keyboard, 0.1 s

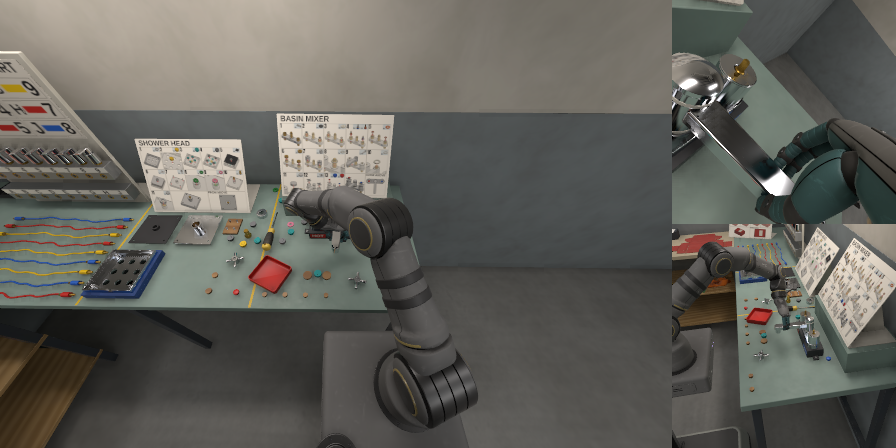R 2 629 461, 0 100 0, 100 0 -3, 22, tips 13 22 104, 19 57 105, 6 56 105. Base. Head 0 50. Camera 1526, 0 77 64, 100 0 0

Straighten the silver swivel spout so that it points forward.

> d2 q1 x15 thumb 0 -1 1
